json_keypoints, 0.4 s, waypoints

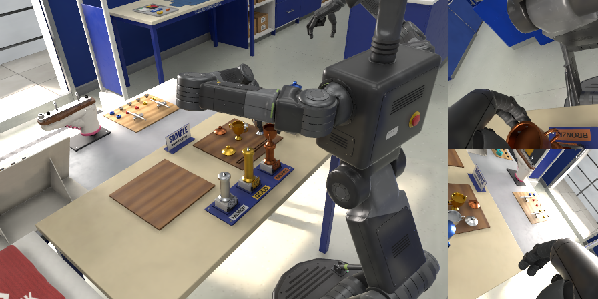R 520 -398 376, 1 0 -100, 71 71 0, 69, tips 15 5 124, 23 89 126, 7 88 126, -10 40 66, -21 39 60. L 336 62 187, 0 -1 -100, 73 69 -1, 46, tips 16 -15 124, 24 -76 125, 6 -77 125, -10 -42 56, -22 -42 51. Base. Camera -517 865 926, 67 -47 -58, -60 -80 -6
{"right": {"points": [518.9, -397.2, 496.0, 488.1, -429.0, 375.9, 551.1, -366.1, 376.1], "thumb": [14.8, 4.6, 124.3], "index": [23.5, 88.7, 125.6], "middle": [6.6, 88.5, 125.5], "ring": [-9.7, 40.5, 65.6], "little": [-21.4, 38.7, 59.9]}, "left": {"points": [336.0, 62.8, 307.4, 359.8, 84.6, 187.2, 311.6, 39.3, 187.7], "thumb": [15.6, -15.4, 124.3], "index": [24.3, -76.2, 125.2], "middle": [6.4, -76.8, 125.1], "ring": [-10.0, -42.2, 56.2], "little": [-21.8, -41.8, 50.8]}, "base": [0.0, 0.0, 0.000]}

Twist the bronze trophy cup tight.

{"right": {"points": [519.0, -397.7, 495.7, 488.2, -429.5, 375.6, 551.3, -366.5, 375.8], "thumb": [14.8, 4.2, 124.4], "index": [23.5, 88.6, 125.6], "middle": [6.6, 88.3, 125.5], "ring": [-9.7, 40.5, 65.5], "little": [-21.2, 38.7, 59.9]}, "left": {"points": [335.4, 61.2, 305.5, 361.0, 58.0, 185.5, 310.3, 65.0, 185.4], "thumb": [15.2, -38.2, 119.5], "index": [22.9, -65.7, 123.3], "middle": [6.1, -64.9, 122.9], "ring": [-10.5, -41.7, 56.8], "little": [-21.2, -41.0, 51.4]}, "base": [0.0, 0.1, 0.000]}
